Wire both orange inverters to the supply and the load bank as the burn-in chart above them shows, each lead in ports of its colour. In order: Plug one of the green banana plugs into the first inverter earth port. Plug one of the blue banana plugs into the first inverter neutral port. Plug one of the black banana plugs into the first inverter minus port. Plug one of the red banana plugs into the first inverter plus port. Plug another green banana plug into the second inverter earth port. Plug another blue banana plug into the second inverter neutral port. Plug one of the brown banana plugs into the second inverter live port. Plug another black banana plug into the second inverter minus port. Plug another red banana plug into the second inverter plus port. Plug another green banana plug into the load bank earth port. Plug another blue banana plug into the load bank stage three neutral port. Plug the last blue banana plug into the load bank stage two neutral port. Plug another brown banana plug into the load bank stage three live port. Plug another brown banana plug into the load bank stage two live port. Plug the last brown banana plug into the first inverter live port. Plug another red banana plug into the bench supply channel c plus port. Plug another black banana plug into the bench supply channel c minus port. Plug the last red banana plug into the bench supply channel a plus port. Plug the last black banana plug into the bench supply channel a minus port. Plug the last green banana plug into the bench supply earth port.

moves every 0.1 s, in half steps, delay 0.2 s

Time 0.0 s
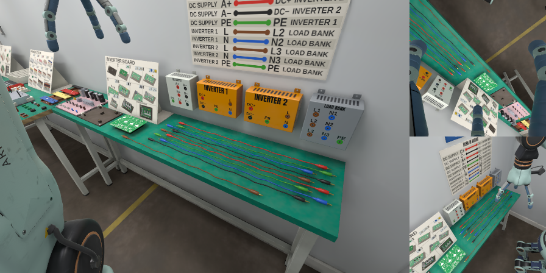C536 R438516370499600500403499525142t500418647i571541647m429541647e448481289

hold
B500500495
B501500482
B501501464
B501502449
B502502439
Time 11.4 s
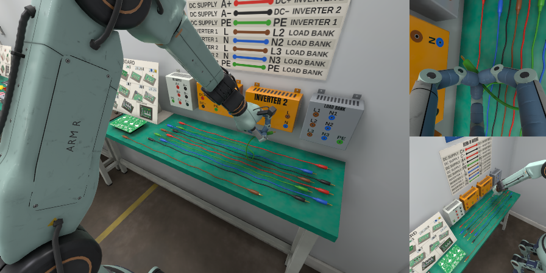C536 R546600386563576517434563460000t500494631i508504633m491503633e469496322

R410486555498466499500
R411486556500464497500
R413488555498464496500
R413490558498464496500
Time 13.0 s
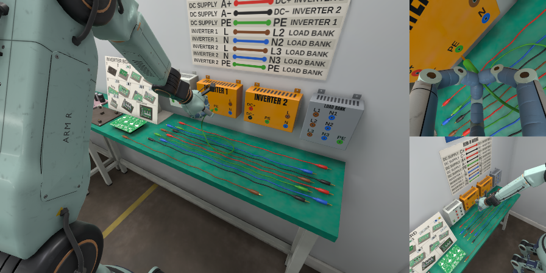C536 R501597422548572550480564426000t500494631i508504633m491503633e457495327

R510508513506502502500
R511510515507502501500
R511510515507504501500
R507506511
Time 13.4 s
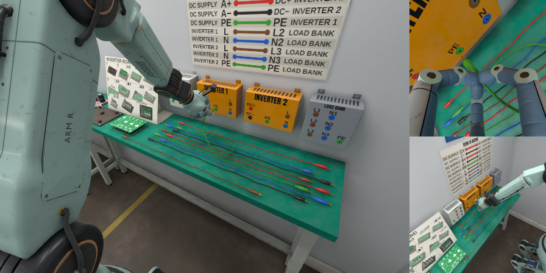C536 R502598424547572551478566428000t500494631i508504633m491503633e458496328

R502506507
R501504506
R501504506
R501506506
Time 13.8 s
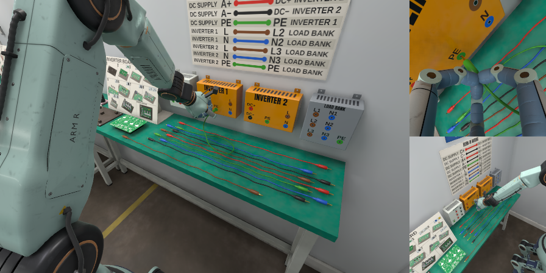C536 R503599426548570552477568430000t500494631i508504633m491503633e459498330

R501508506
R502504507
R505500507
hold
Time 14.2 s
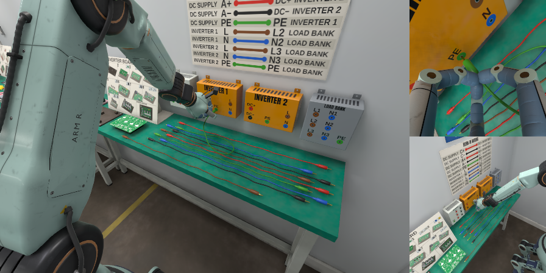C536 R504601427548570553477568430000t500494631i508504633m491503633e459499332

hold
R502500504
hold
R503500505
R505500507
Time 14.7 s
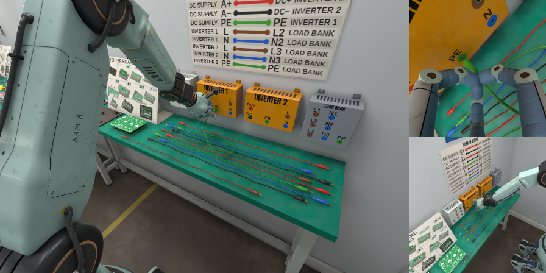C536 R504601428548570553477568430000t500494631i508504633m491504633e459499332

R507500511
R508500512
R510498513
R511500515
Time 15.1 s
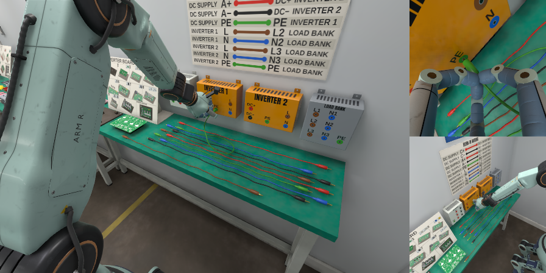C536 R504601429548570552477568430000t500495631i508505633m491504633e459500333

R512500517
R512502517
R510500516
R513502516
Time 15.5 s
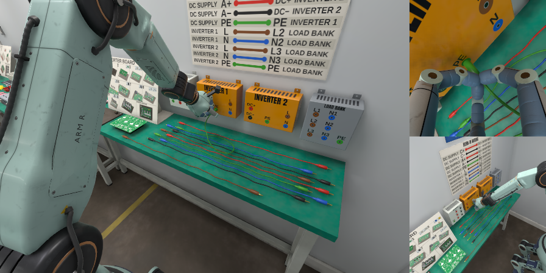C536 R505600430548570552477568430000t500496630i508506633m491505633e460501334

R511502515
hold
hold
R505502507t500507494i483488485m517489485
R501502498t500499498i492493492m509494492
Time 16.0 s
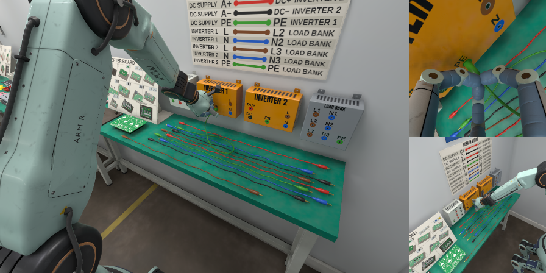C536 R505600430548570552477568430000t500496630i508507633m491506633e460501334

R500502497t500491502i502499498m499500498
Rt500489502i506502499m495503499
R497496495t500490503i507504500m494505500
R492490488t500495501
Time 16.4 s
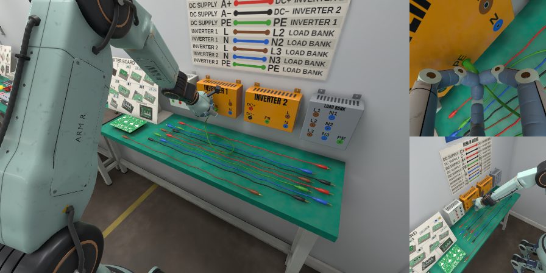C536 R505600430548570553477568430001t500493630i508505632m491504633e460500333

R484478479503502503500i502502501m498502501
R475468474505506507500i500500501
R470472477510520519500
R466484482516536531500m500499500
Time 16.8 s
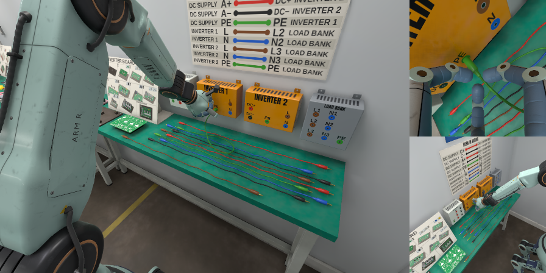C536 R503598427548570553476569431017t500484632i514508632m486509633e459498330

R464494491516544537500
R463500495515546538500
R463506501512546539500
R462508505512546539500
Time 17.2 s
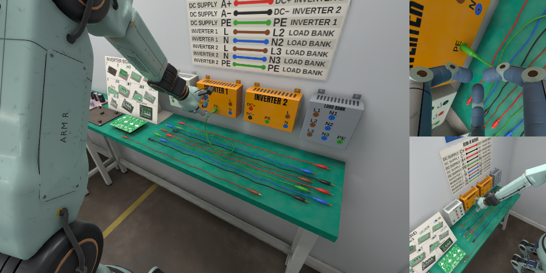C536 R497594423546573551453568444017t500484632i514508633m486508633e456494325

R462510508512546539500
R464512509509546539500
R464514512509546539500
R464516515509546539500
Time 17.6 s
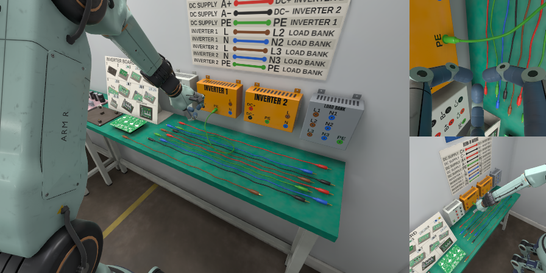C536 R487596424539581543417551479016t500484632i514508633m486508633e454495327

R466516516508546540500
R467516517507546542500
R469516518505546541500
R469516521504546539500
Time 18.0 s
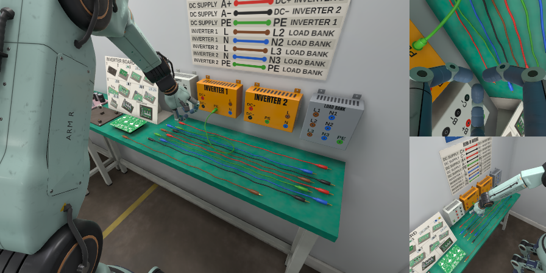C536 R479599427527589537404524514016t500484632i514508633m486508633e454497331

R469518521504546539500
R471518523502546541500
R472518524501546543500
R475518524500544541500
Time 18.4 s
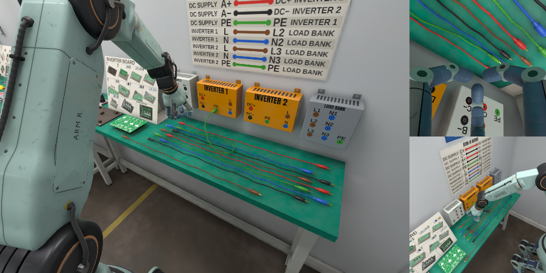C536 R472602431514593534410498544016t500484632i514508633m486508633e455501336

R477518525500544541500
R477520525498544543500
R478522526495544543500
R480522527495544543500
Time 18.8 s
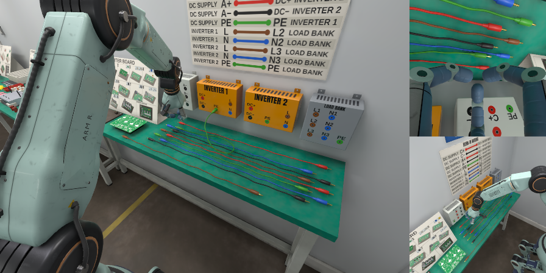C536 R466606436496594533436473571016t500484632i514508633m486508633e457506341

R481522529495544543500
R483524527494542545500
R485526527494542545500
R488528527493540543500
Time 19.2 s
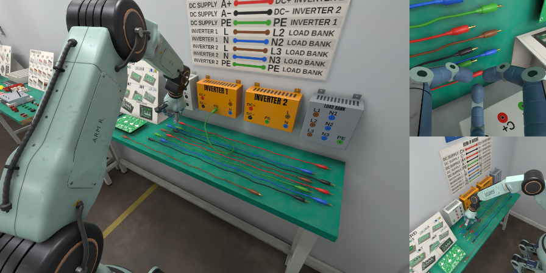C536 R460611443475590535480460589016t500484632i514508633m486508633e460513347

R491530524492536540500
R491532521493528533500
R493530518496516517500
R495528512498506506500
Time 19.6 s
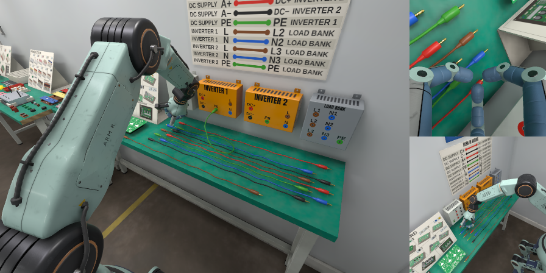C536 R456617449458581540520465592016t500484632i514508633m486508633e464521352

R498518506
hold
R500500500
hold
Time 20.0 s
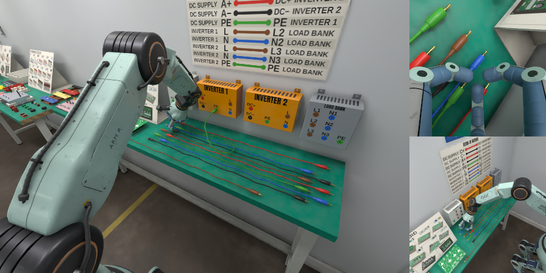C536 R455622452454579541530470591016t500484632i514508633m486508633e465527356

R497502500500498500500
R492512504501496498500
R485524506501496498500
R486526507
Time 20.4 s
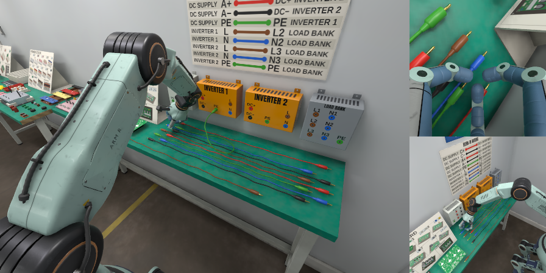C536 R455623452454579541529469591016t500484632i514508633m486508633e465527356

R492520506
R496518502
R497516500
hold
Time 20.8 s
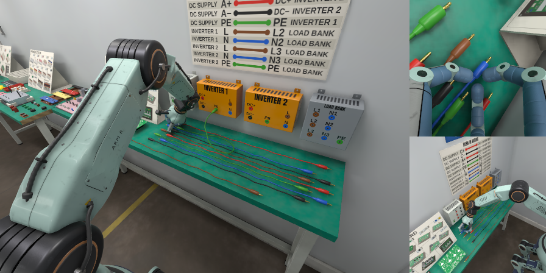C536 R452628453454579541527469591016t500484632i514508633m486508633e465530358

R500506500
hold
Rt500499501
Rt500504501i495497500m504497500
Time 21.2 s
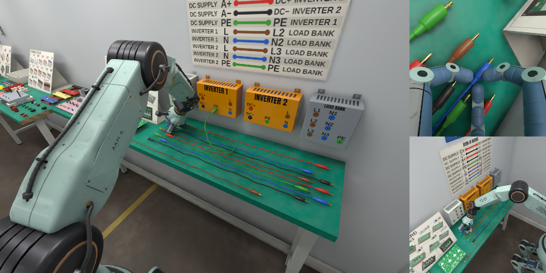C536 R452629453454579541527469591016t500485632i514508633m486508633e465531359

hold
Rt500504501m504497500
Rt500505500i495497499m504497500
Rt500505500i499500500m500499500
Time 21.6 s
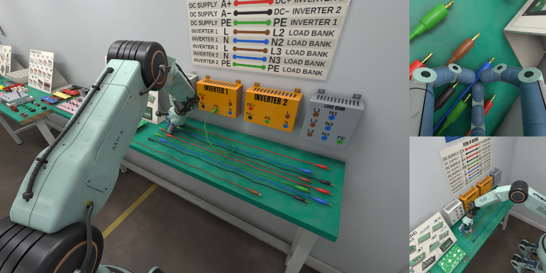C536 R452629453454579541527469591010t500487633i511506633m489507633e465531359

Rt500505500
Rt500504497i493497496m506496496
Ri493496496
Rt500504496m507495495
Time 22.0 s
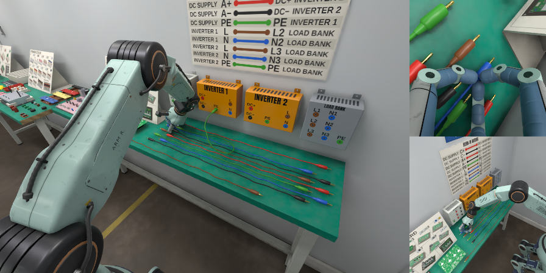C536 R452629453454579541527469591006t500491634i510507633m490507634e465531359

Ri493496496m508495495
hold
Rt500506495i493496496m509494493
hold
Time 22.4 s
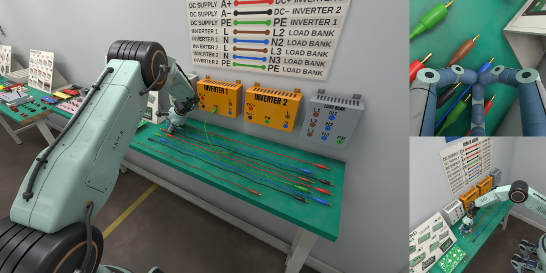C536 R452629453454579541527469591004t500490633i507505631m490506634e465531359

Rt500507495i494496496m509493493
Rm510493492
Rt500508494i493496495
Rt500509494i492495495m511492491
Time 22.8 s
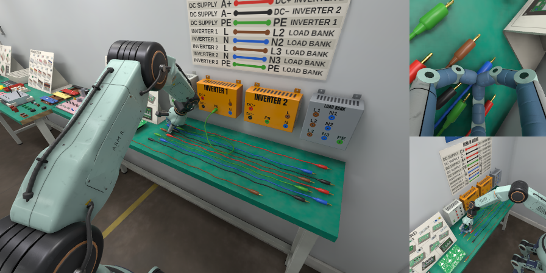C536 R452629453454579541527469591001t500491633i505503630m492506633e465531359

hold
Rt500510493i491495493m513491489
R499494502
R499486502t500511492i490494492m514490488
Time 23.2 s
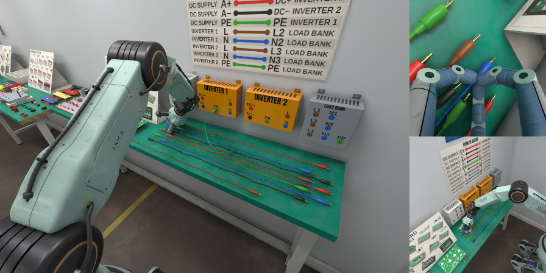C536 R452629453454579541527469591001t500491633i505503630m492506633e465531359

R499480502t500512491i489493491m515490487
R500480500t500510493i491494493m513491489
R498476499
R500474497t500511492
